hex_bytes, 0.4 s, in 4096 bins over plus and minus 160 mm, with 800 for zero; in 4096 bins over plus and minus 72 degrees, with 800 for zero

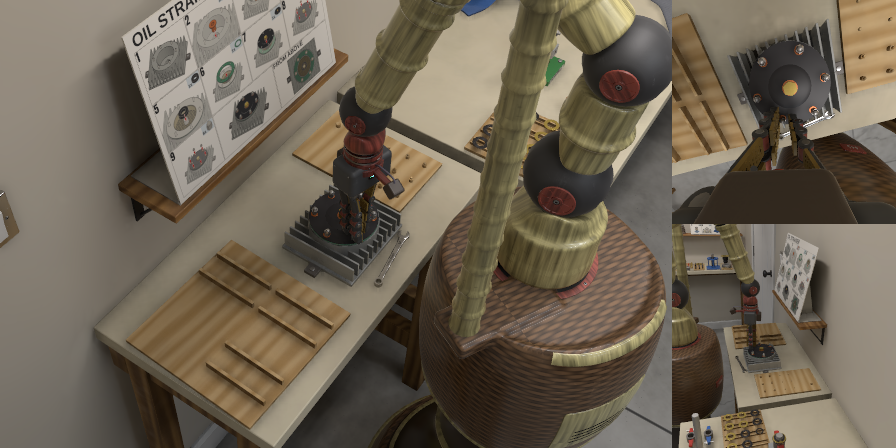R 74 1241 1036, 0 100 -1, 76 0 66, 14. Camera 1329, 2 77 64, 100 -3 0

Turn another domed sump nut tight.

7887F5828800800803E73
